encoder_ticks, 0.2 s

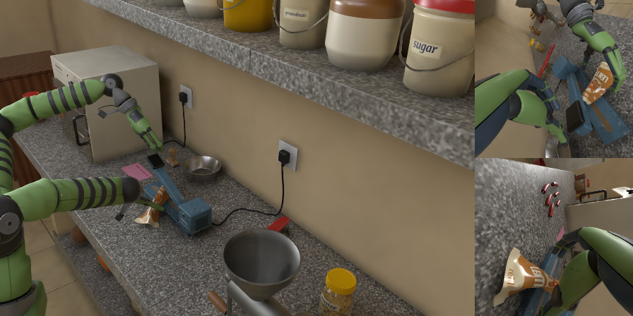R joints -76 82 -20 54 -101 -34 36, 334 618 64, 43 56 -71, -80 60 0, 112, tips 15 -23 143, 23 104 144, 6 104 144. L joints -50 -59 -63 94 -43 70 -83, 315 752 199, 30 29 -91, -70 72 0, 44, tips 15 -9 147, 22 -67 143, 6 -69 144. Torso joints 429. Camera 719 -507 932, -7 86 -51, 99 10 3
1183,2979,1825,2667,902,1662,2459,112,15,-23,143,23,104,144,6,104,144,1474,1378,1329,3117,1554,2847,1102,44,15,-9,147,22,-67,143,6,-69,144,429

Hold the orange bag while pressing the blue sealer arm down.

1194,3023,1823,2615,899,1657,2468,112,15,-23,143,23,105,144,6,104,144,1474,1378,1328,3118,1552,2844,1103,43,15,-9,146,23,-70,143,6,-71,144,429
